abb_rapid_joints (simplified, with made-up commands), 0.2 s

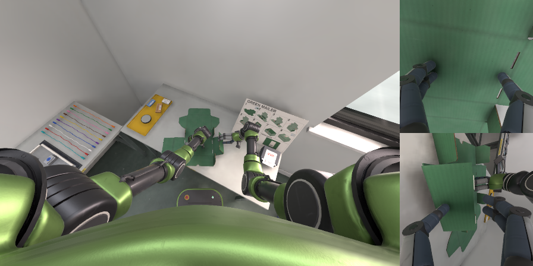R joints 12 8 75 17 -86 -102, 495 -162 117, 3 84 -54, 1 54 84, 61, tips 0 -41 146, 12 38 146, -12 38 146. L joints -31 24 40 -32 -88 -49, 493 38 17, 1 -2 -100, -2 100 -2, 114, tips 0 68 144, 12 -63 146, -12 -62 146. Torso joints 805. Base. Head 0 62. Camera 93 -1 992, 47 0 -88, 0 -100 0
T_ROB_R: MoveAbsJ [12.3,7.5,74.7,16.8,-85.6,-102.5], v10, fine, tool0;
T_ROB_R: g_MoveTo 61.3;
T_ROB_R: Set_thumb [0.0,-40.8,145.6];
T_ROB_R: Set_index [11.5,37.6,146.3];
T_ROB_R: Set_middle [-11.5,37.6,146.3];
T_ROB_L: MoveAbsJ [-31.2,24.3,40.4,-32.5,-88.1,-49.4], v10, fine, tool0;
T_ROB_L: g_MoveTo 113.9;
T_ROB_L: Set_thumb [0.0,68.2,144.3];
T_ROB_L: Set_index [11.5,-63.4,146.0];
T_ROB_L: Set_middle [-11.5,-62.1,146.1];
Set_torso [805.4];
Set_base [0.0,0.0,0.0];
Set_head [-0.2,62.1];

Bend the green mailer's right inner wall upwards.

T_ROB_R: MoveAbsJ [10.2,3.3,86.6,19.9,-93.0,-98.3], v300, fine, tool0;
T_ROB_R: g_MoveTo 59.6;
T_ROB_R: Set_thumb [0.0,-38.7,145.1];
T_ROB_R: Set_index [11.5,37.7,146.2];
T_ROB_R: Set_middle [-11.5,37.7,146.2];
T_ROB_L: MoveAbsJ [-31.8,25.9,35.4,-33.1,-86.1,-47.4], v100, fine, tool0;
T_ROB_L: g_MoveTo 99.2;
T_ROB_L: Set_thumb [0.0,63.6,145.8];
T_ROB_L: Set_index [11.5,-62.4,147.0];
T_ROB_L: Set_middle [-11.5,-62.0,146.6];
Set_torso [804.3];
Set_base [0.0,0.2,0.0];
